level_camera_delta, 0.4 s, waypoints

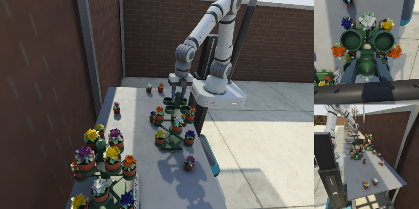R 138 427 727, 0 100 0, 98 0 19, 39. Base. Camera 1506, 4 55 83, 100 -7 0

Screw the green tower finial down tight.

R500499500500395500500 B500500500
